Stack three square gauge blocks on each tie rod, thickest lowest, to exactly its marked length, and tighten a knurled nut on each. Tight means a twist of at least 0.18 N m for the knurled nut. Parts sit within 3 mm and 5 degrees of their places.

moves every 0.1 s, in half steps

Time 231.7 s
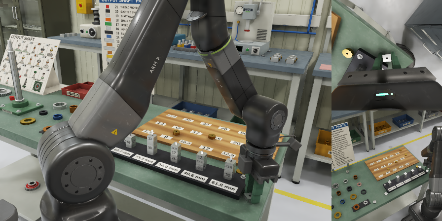C522 R562617400500600500520500402023e516479393

R495438503
R482414511
R470410520500498500500
R452420537500484500500
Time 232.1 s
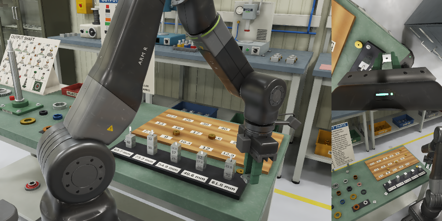C522 R559602403500600500521500402023e503470388

R433440552500470500500
R421462562500466500500
R415480565500466500500
R414488565500468502500
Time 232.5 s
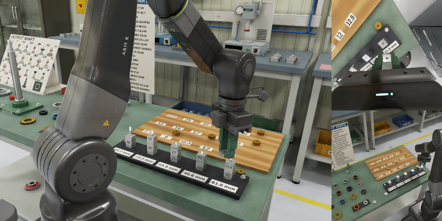C522 R543592415501600500543499410023e488465387

R414490565500468502500
R414490565500468502500
R414490567500470502500
R414492567500470502500
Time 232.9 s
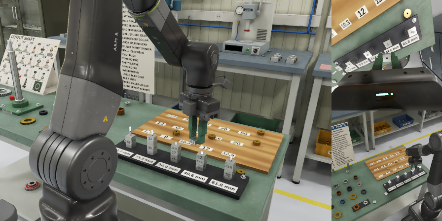C522 R525590429500600499562499422023e478463387

R414492567500468502500
R412490568502470501500
R414492565502474501500
R421496562500476500500
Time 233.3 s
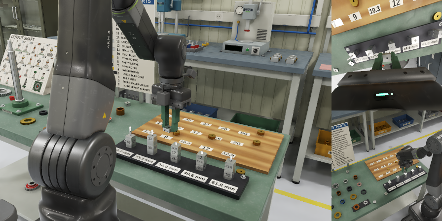C522 R506588443500600500578500437023e471463389

R429500555500476500500
R452510537500480502500
R477516516500486502500
R493514506
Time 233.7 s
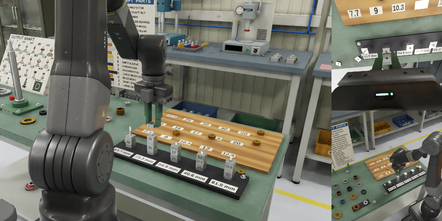C522 R496590451500600499586499449023e468464394

hold
hold
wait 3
R504500499
hold
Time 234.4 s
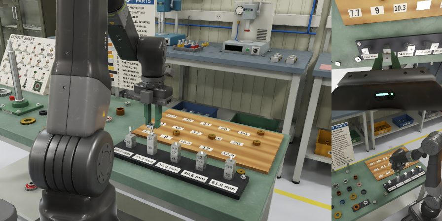C522 R496591452500600500586500449023e468464395

hold
hold
R500502498
R500508498
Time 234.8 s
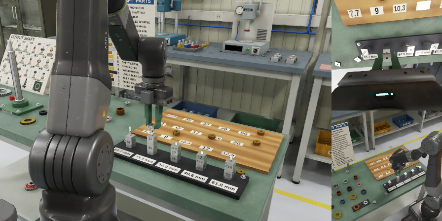C522 R496591452500600500586500449023e468464395

R500512498
R500514500
hold
R500502498
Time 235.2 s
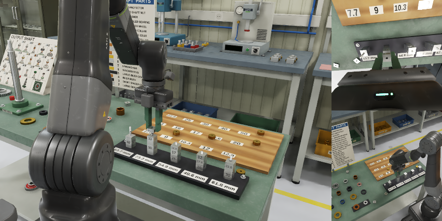C522 R496594452500600500586500449023e469465398

hold
hold
R500512500
R500524500
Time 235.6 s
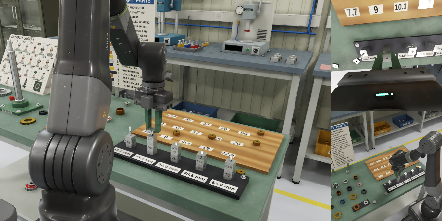C522 R496596452500600500586500449023e469466398

R500522500
R500510498
hold
hold
R500500498500500500514
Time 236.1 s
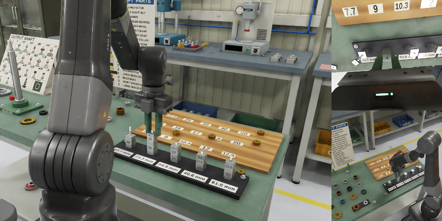C522 R496598452500600500586500449023e469466401

R500500498500500500513
hold
hold
hold
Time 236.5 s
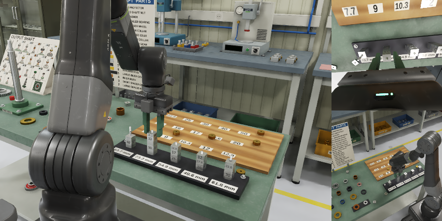C522 R496598452500600500586500449036e469466401

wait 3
R496476499
R486454502502504500500
R462452504502526500500
R438470508500552500500
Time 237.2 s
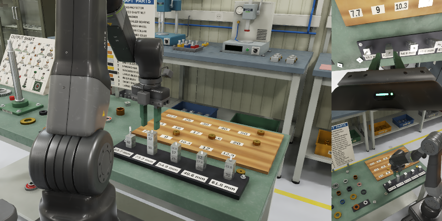C522 R492591452500600500582500443036e467464394

R418496511500564500500
R408516511500568502500
R404526512500568502500
R404532512500566502500
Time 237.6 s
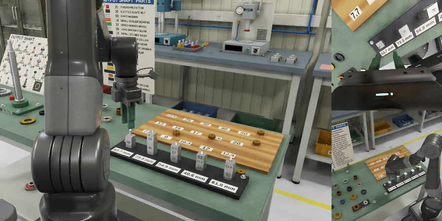C522 R473592455501600500545500411036e460464395

R407542509500568502500
R416550509500568502500
R438556508500550502500
R462558504500528502500
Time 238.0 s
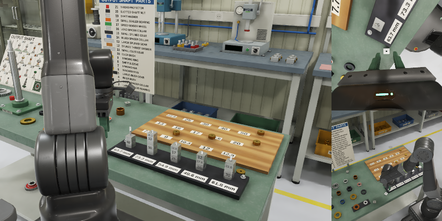C522 R456603457501600500502500400036e452468404

R484546502
R496528499
hold
R501502498500500500500
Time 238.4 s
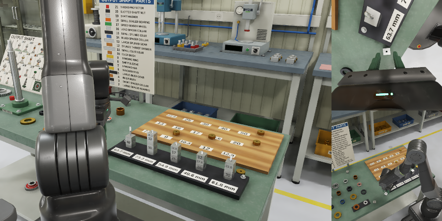C522 R454610457500600500497500400036e450471410

hold
hold
R500520500
R500538500
R501538498
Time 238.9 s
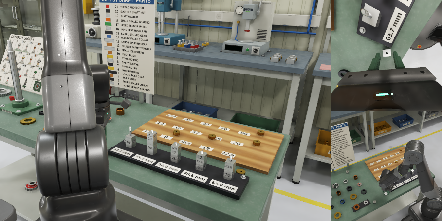C522 R454614457500600500497500400036e448473414

R501526498
R501512498
hold
hold
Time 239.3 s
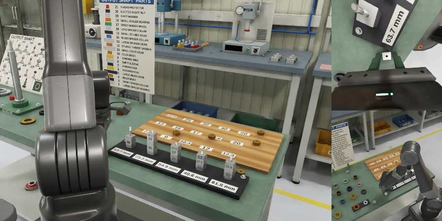C522 R454617457500600500497500400036e448475418

R500500500500502500464
hold
hold
R501498498
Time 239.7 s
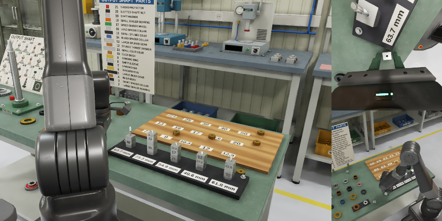C522 R454617457500600500496500400025e447475418

hold
hold
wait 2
R501470498
R505440497
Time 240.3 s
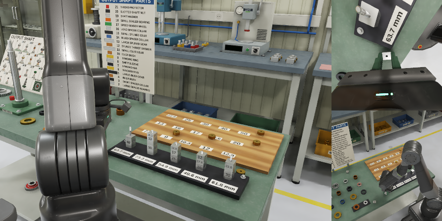C522 R454613457500600500496500400023e448474416

R518416491
R535410485500496500500
R558420475500482500500
R578442466500470500500
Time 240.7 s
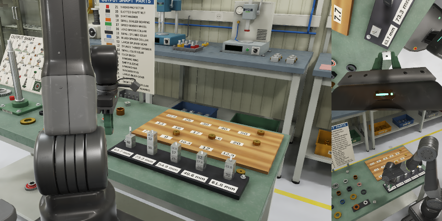C522 R463596453500600500505500400023e455466398

R591466462500466500500
R597482461500466498500
R601490460500466498500
R601492458500468498500
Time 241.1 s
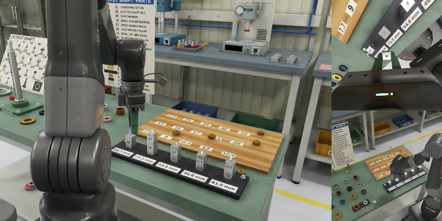C522 R484592445499600501529501404023e463463389

R601494458500468498500
R601494458500468498500
R603492457500468498500
R603492459500468498500
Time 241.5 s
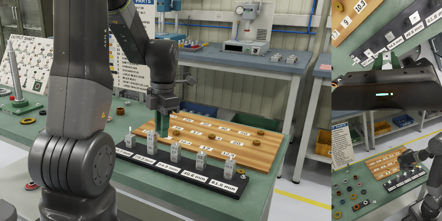C522 R505590436499600501551501414023e470462386

R601492460500466498500
R601494458500466498500
R601492460500468498500
R601494460498468499500
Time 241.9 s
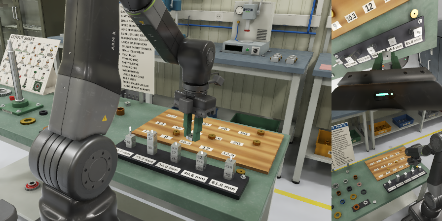C522 R526589428499600501570501428023e477463386

R601494460497470497500
R599498460500472498500
R590508463500472498500
R576520468500472498500
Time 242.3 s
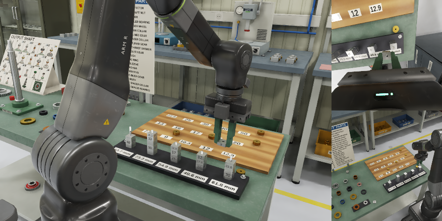C522 R544589420499600500582501443023e487465387

R547526482500482498500
R517526494
R502516500
hold
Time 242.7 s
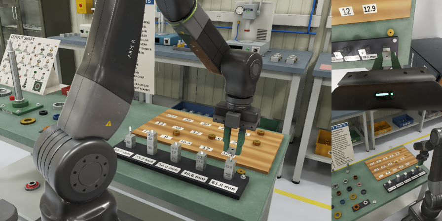C522 R550594418500600500586500449023e493468390

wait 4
R496498499
hold
hold
hold
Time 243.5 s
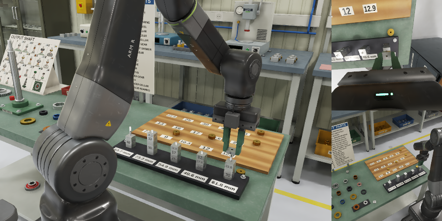C522 R550594418500600500586500449023e493467390

R498502500
R498508499
R498512499
R498516499
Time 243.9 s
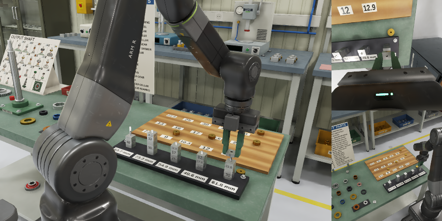C522 R550596418500600500586500449023e494468391

R500520500
R500524500
R498518500
R498510499
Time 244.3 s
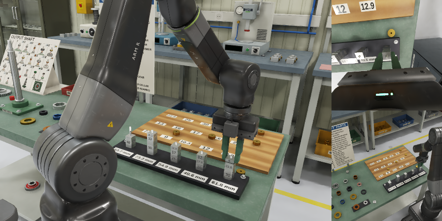C522 R550600418500600500586500449023e497470393

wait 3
R498500500500500500515
R498500500500500500513
hold
hold
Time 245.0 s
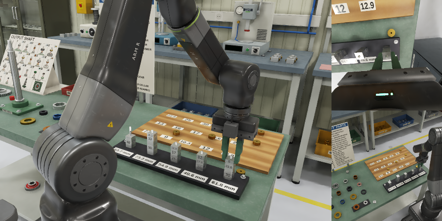C522 R550600418500600500586500449030e497470394

hold
hold
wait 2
R500472498
R500446498
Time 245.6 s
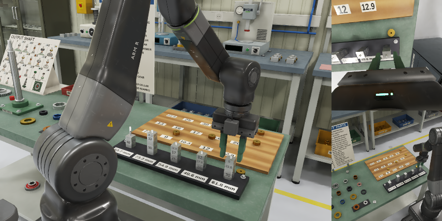C522 R550597418500600500586500449036e496469393

R498446499
R498466499
R500484500
R500494500
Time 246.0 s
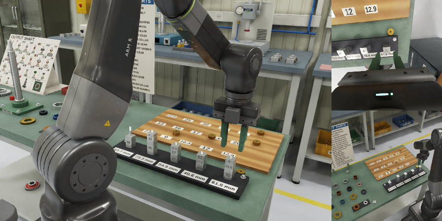C522 R550590418500600500586500449036e491467389

hold
hold
B500504499
B501515499
B502530500
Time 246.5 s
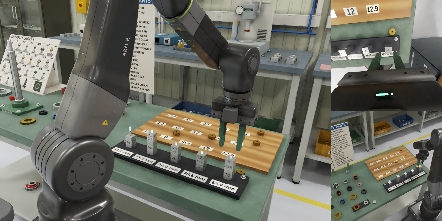C522 R547590420500600500586500449036e489467390

B503544501
B503553500
B503556500
B503553500
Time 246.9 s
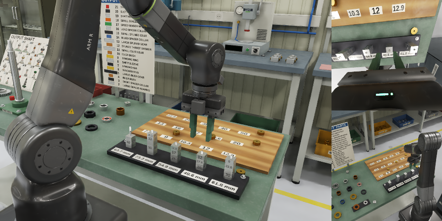C522 R528590433500600500586500449036e472466401

B503544500
B502531500
B501514500
hold
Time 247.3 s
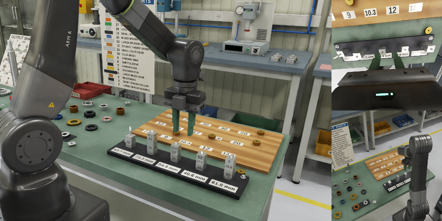C522 R518590439500600500586500449036e460467409

hold
hold
hold
hold
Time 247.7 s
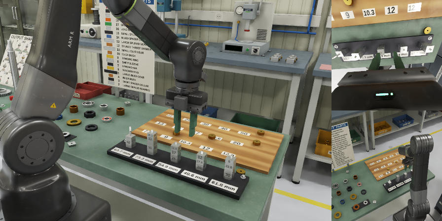C522 R519590439500600500586500449036e461467409

hold
R491482513502504500500
R479470532503506497500
R463482559505510495500
R449506581507514496500
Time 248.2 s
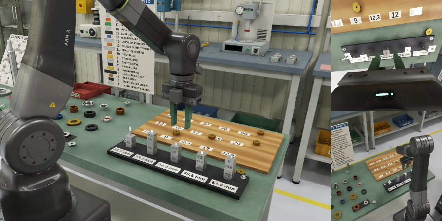C522 R515587445502600502584500445036e456465409

R443518593509514496500
R444520595509516494500
R441520593509516494500
R441518593509516494500
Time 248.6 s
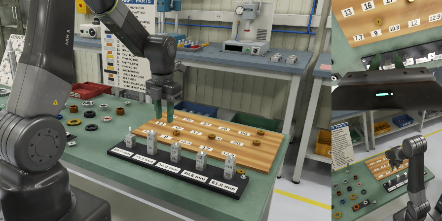C522 R503591466507600507577499436036e452467417

R441518593509516494500
R444520595509516494500
R444518595509516494500
R444518595509516494500
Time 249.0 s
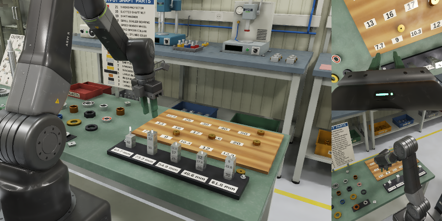C522 R491595486513599511568499427036e447470427

R443518593508516492500
R443518593508516492500
R443518593508516492500
R444518595508516492500
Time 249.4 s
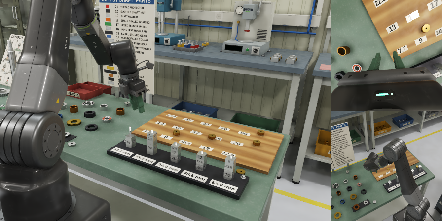C522 R479599506521597514559499419036e441475440

R444518595508516492500
R443518593508516492500
R445518592506516492500
R450518593506514492500
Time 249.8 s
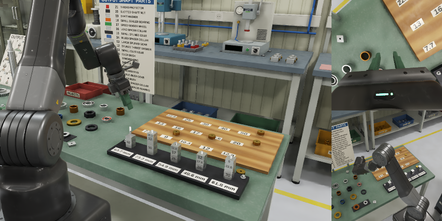C522 R467603526528595515549500413036e433484453

R457514598506514490500
R466512602506514492500
R482508606503508495500
R498504606
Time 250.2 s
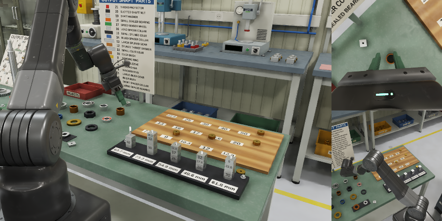C522 R459606549535592515540499408036e428498466

R510500603
R515500591
R511508559
R505514528
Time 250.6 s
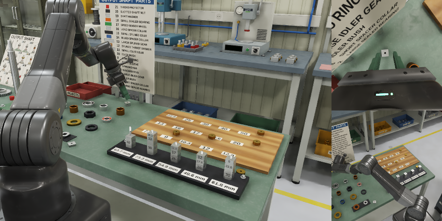C522 R461607568535593514540499409036e429513477

R500510506
R500502500
hold
R501498498
hold
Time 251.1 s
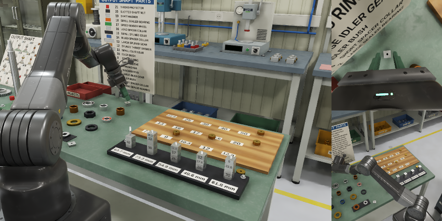C522 R461609569535592515541499409036e429514478

hold
R501496498
R503496495
hold
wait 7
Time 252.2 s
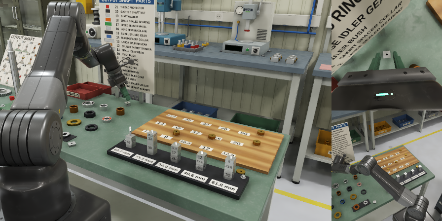C522 R462609568535592515541499409036e429514478

R500516498
R500532498500502500500
R501534498
R502522500
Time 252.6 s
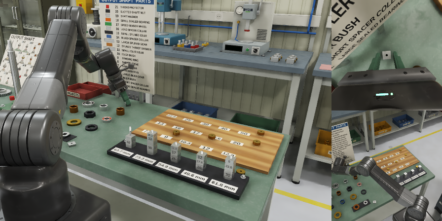C522 R462615568535592515540499408036e429517479

R501510498
hold
hold
R500498498502500500464
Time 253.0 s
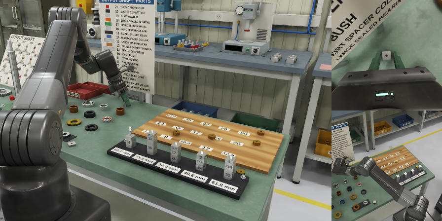C522 R462616568535592515540499408036e429518480

hold
hold
hold
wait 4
R503472487500502502500
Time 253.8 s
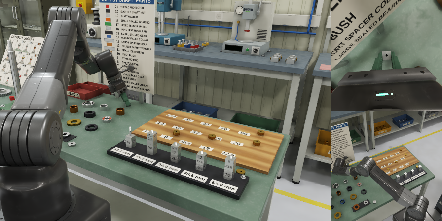C522 R462616568535592515540500408024e429518480

R505446470500506502500
R509438438500516500500
R512452410500524498500
R514466395500526500500
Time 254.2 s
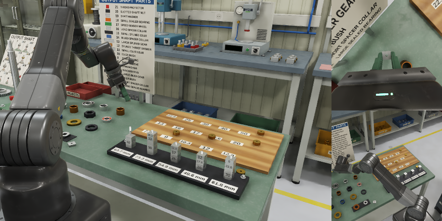C522 R463606557537592512530500405024e429504472

R515474391498526500500
R517478388498528500500
R517478388500528500500
R517478388500528500500
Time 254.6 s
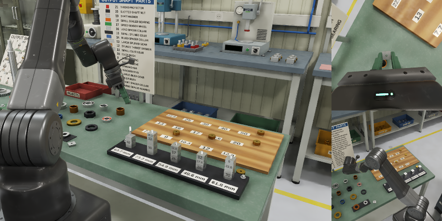C522 R467601534538592505511501401024e431490460

R517480388498528500500
R515480389498528500500
R515478389498528500500
R515478389500528500500
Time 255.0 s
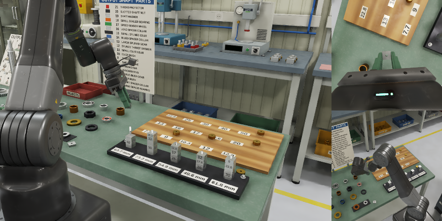C522 R470597510538593497490500400024e432480447

R517480388500528500500
R517480388498528500500
R515478389498528500500
R515478389500526498500
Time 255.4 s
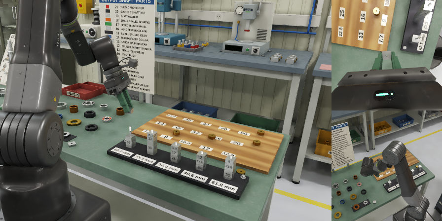C522 R473592487536593489470500405024e434471433

R515480391500524498500
R515484397498524500500
R512490408498522500500
R507502438500518500500
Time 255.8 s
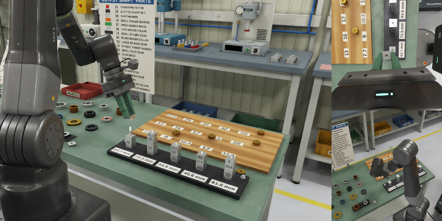C522 R476589465534593483454500411024e436466420

R504512468500512500500
R503512487498506500500
hold
hold
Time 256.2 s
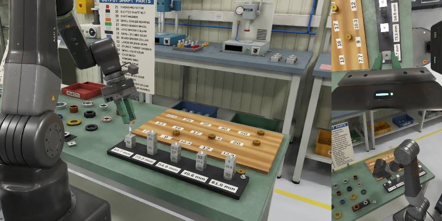C522 R477591461533592480449500414024e436466420

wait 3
R499500502
hold
hold
R500500498
hold
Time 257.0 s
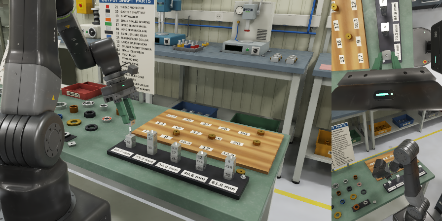C522 R477592461533592480449500414024e436466420

hold
R500504498
R501508498502500501500
R501512498
R500514498
